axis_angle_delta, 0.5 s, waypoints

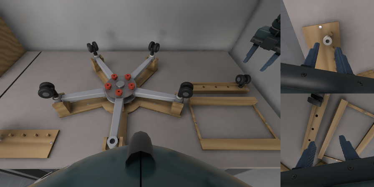R 532 -447 217, 0 0 -100, -82 -57 0, 54. L 312 558 90, 0 0 -100, 93 -37 0, 36. Base. Head 0 49. Camera 107 0 527, 65 0 -76, 0 -100 0

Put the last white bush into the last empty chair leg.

right position: 0.0 0.0 0.0
left position: 0.0 0.0 -1.4; rotation: 0.46 -0.66 0.59 0.2
base: 0.0 0.0 0.0
